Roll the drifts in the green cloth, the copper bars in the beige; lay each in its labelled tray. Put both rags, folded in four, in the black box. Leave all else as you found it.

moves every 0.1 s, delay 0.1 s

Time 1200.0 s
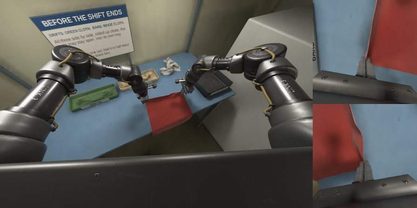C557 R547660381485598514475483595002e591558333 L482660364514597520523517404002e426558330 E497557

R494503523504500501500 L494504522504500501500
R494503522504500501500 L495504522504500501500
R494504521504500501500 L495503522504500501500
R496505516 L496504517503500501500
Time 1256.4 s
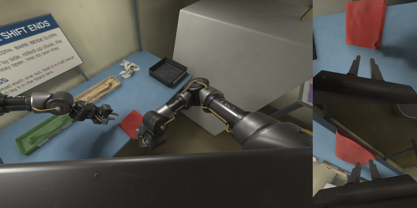C557 R472653301451581534498538407027e545588327 L434652325537588529432547443028e356559289 E497557

R513490515488515499500e498466514
R513490515488515499500e502464514
R513490514489514499500e506465513
R513490514489514500503e510467511
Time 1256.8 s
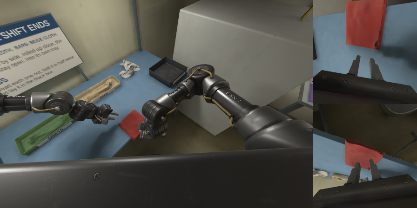C557 R478649307459587529478521405027e546573332 L434652325537588529433547443028e356559288 E497557

R513490514488514500500e516473509
R512490513489513500500e518481507
R507494508493508500500e512492503
Re505500500
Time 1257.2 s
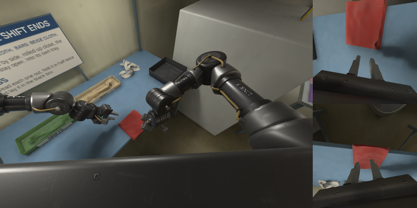C557 R482645312464590523461508408030e552565335 L434652325537588529432547443028e356559288 E497557

hold
hold
R500500500
hold
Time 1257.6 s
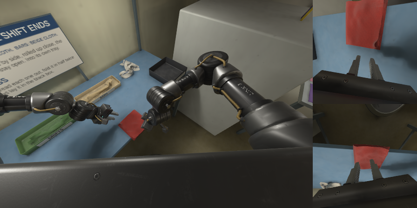C557 R482645312464590523461507408030e553566335 L434652325537588529433547443028e356559288 E497557

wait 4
R501501500
R501501501
hold
hold
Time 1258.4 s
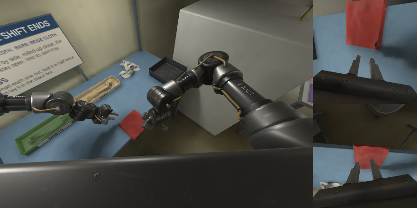C557 R482645312464590523461507408030e553566335 L434652325537588529432547443028e356559288 E497557

hold
B500500504
B500500514
B500500529
L499500499 B500500544
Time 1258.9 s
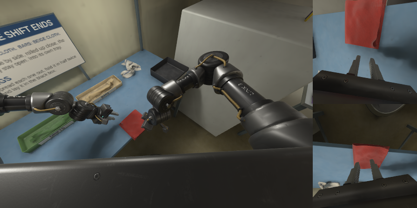C557 R482645312463590523461507408030e553566335 L434652325537588529432547443028e355559288 E497557

R498500499 B500500555
R498500499 L498500499 B500500564
L499500499500499500500 B500500569
R500501499 B500500571
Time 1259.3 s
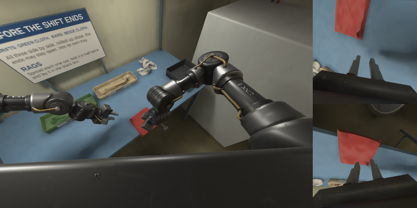C557 R482645312464590523461507408030e553566335 L434652325537588529433547443028e356559288 E497557

B500500571
B500500565
R500500500 L500501500 B500500558
B500500546
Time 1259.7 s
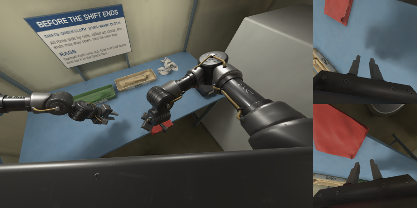C557 R482645312464590523461507408030e553566335 L434652325537588530433547443028e356559288 E497557

B500500534
R502500500 L502500500 B500500519
B497500506
L502500501500501500500 B488500499
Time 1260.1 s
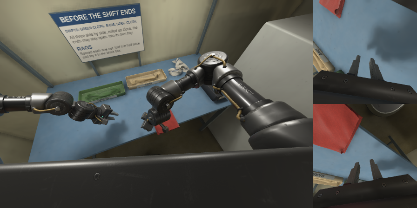C557 R482645312464590523461507408030e553566335 L434652325537588530433547443028e356559288 E497557

R502500500 B475500498
R501499497 B462500499
B452500500
B445500500
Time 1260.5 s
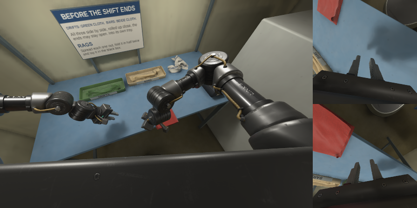C557 R482645312464590522461507408030e553566335 L434652325537588529433547443028e356559288 E497557

B439500500
B439500500
B443500500
B448500500
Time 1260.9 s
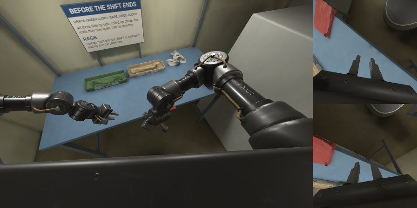C557 R482645313464590523461507408030e553566335 L434652326537588529433547443028e356559289 E497557

B457500500
B467500500
B481500500
hold
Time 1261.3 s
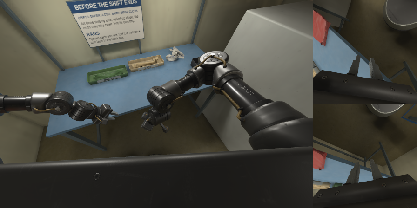C557 R482645313464590523461508408030e553566337 L434652326537588530433547443028e356559290 E497557

hold
hold
hold
hold
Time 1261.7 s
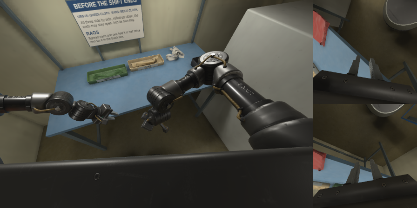C557 R483645312464590522461507408030e553566334 L434652325537588529433547443028e356559287 E497557

R507502504498506505500 L510501501503497499500
R514506512496511510500 L519504506505494498503
R518508516495513513500 L524506509506492497500
R518508515494514513503 L524505509506492497500
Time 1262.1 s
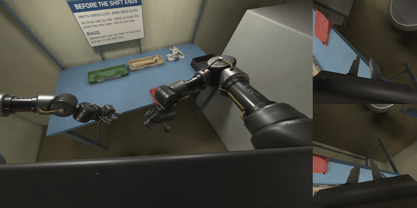C557 R487647316456587524449498414030e569573334 L440653327537585537438552441028e359564291 E497557

R516506513494514513500 L523504507506492497500
R515506513495514513500 L521504505506492497500
R515506514495513513500 L521504506507492497500
R517507515495513513500 L522504508507493497500e514523507
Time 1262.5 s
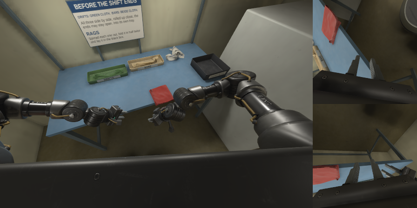C557 R494650323446580526435480427033e592584326 L450655331535580549448560440031e364573295 E497557

R517506515495514513500 L522505508506493497500e515524506
R517506515495514513500 L522504507506492497503e516527504
R517506514495514513500 L522504507507492497500e517531501
R517506514495513513503 L521504507507492497504
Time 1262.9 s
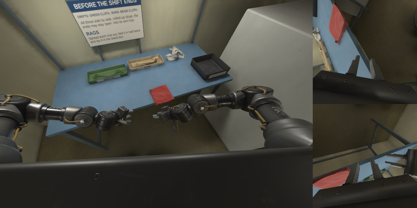C557 R501652329438571533427462444033e608593313 L459657334532574560457567440034e371583297 E497557

R517506515495513513500 L521504507507493497500
R517506515496514513500 L522504507507493497500
R517507515495514513500 L522504507506492497500
R517506515495514513500 L521504507506492497500
